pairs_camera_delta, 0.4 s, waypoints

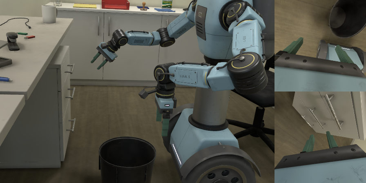R -232 -153 1736, -67 67 32, -70 -72 4, 40. L 92 128 1168, -6 93 35, -10 -36 93, 110. Camera 1030, 6 -93 -35

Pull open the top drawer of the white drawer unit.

R: position x=-65 y=-16 z=-2 rotation rx=+6.9 ry=-16.4 rz=+2.3 | L: position x=+5 y=+16 z=-55 rotation rx=-0.1 ry=+0.0 rz=-0.1
